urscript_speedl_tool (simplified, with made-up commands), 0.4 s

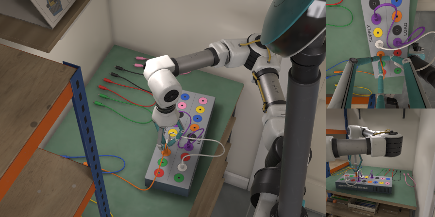R 0 1374 912, 0 100 0, 60 0 -80, 7, tips 0 -10 200, 9 5 199, -9 5 200. Base. Camera 1486, -1 79 61, 100 1 0

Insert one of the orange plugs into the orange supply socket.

speedl(in_tool([0.002, -0.005, 0.024, 0.00, 0.00, 0.00]), a=5)
rq_move(255)
set_thumb([0.000, 0.013, -0.002])
set_index([-0.009, -0.004, -0.003])
set_middle([0.009, -0.006, -0.003])
set_base([0.000, 0.000, 0.000])
